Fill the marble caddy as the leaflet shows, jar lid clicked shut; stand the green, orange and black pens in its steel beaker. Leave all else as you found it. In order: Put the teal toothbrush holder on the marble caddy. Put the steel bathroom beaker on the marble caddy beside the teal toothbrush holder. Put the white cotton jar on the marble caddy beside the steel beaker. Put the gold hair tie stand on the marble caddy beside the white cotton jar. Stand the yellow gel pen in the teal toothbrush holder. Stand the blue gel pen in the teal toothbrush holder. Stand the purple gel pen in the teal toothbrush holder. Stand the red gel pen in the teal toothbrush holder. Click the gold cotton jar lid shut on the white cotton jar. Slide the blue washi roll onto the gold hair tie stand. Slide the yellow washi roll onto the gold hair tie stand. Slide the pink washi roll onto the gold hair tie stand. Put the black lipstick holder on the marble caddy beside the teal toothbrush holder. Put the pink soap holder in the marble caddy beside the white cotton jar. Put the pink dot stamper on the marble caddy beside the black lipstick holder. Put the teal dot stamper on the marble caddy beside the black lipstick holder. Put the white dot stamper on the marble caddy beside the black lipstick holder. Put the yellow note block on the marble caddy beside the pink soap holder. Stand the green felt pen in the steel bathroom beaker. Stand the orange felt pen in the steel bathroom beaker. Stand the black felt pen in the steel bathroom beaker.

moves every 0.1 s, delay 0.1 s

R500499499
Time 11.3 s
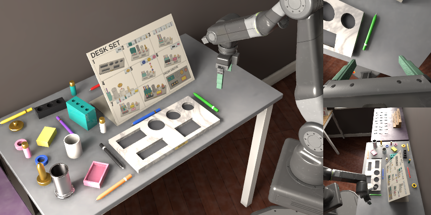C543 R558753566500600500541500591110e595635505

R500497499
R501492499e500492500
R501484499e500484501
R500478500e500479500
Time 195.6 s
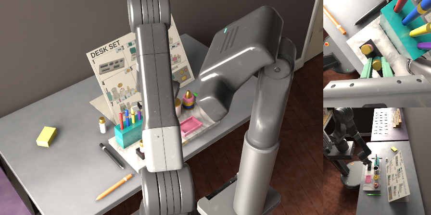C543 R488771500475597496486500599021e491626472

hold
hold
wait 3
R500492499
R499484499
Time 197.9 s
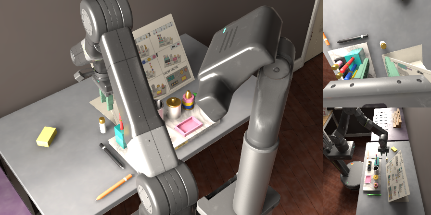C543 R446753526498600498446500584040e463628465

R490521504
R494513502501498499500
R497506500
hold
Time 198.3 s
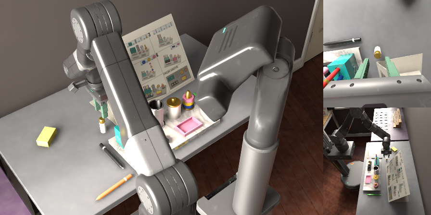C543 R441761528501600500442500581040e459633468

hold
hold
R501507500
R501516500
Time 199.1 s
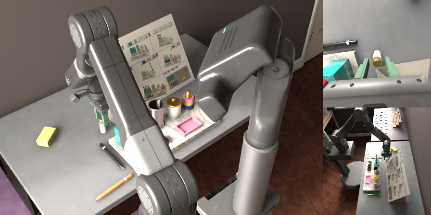C543 R441774528500600500442500581040e456640474

R500508499
R501504499
hold
hold
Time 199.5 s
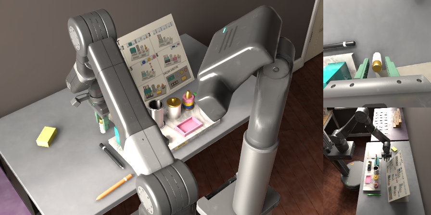C543 R441776528500600500442500581023e455642475

hold
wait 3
R500493499
R501485500
R509476500
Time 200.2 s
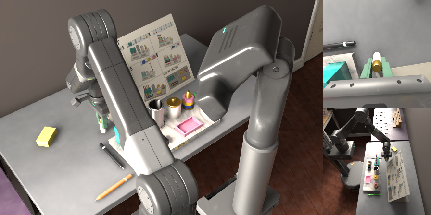C543 R441774528500600500442500581021e456640474

R519468501
R527460502501499500500
R532455503
R535453503501500500500
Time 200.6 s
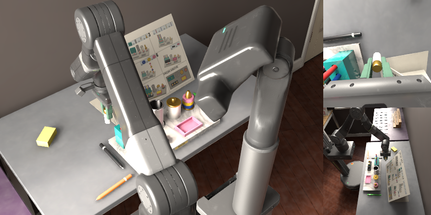C543 R450759529499600501441499581021e466629468

R536452503502500499500
R537453501502499499500
R539455499502499499500
R542463494501499498500
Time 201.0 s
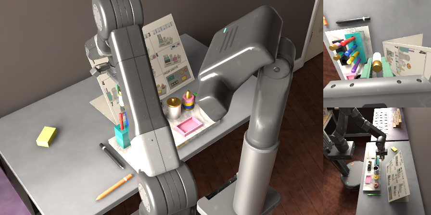C543 R466739530500600503440497580021e478617458

R544474488501499497500
R541492480500499498500
R538511472499499498500
R531530470498499499500
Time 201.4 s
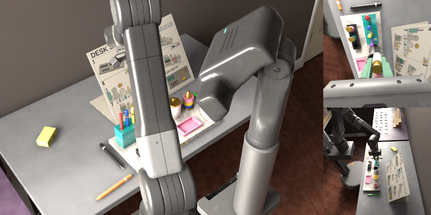C543 R484732523502600504439498579021e487612451

R524542471497500500500
R517548475498500501500
R513548479499499501500
R509541482499499501500
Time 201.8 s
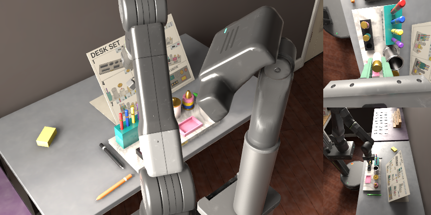C543 R494750512502600501439500579021e488617460

R505532486
R503522489500500501500
R502514493500500501500
R501506496
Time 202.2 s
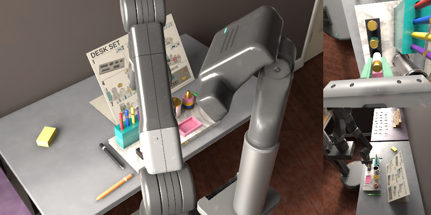C543 R497763507500600500438500579021e488622467

hold
hold
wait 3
R499500499
R499501499
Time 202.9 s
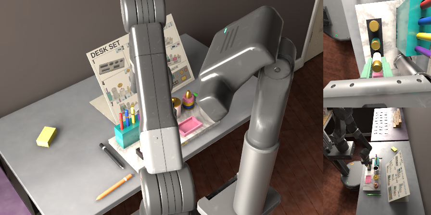C543 R497764506500600500438500579021e488622467

R499502499
R500504499
R500505499
R500505499
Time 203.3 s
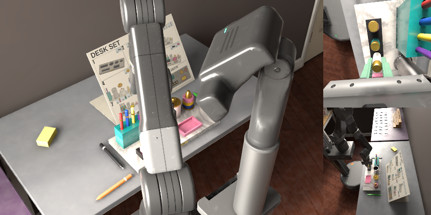C543 R496766506500600500438500579021e487623469

R500505499
R500505498
R500505498
R500505499
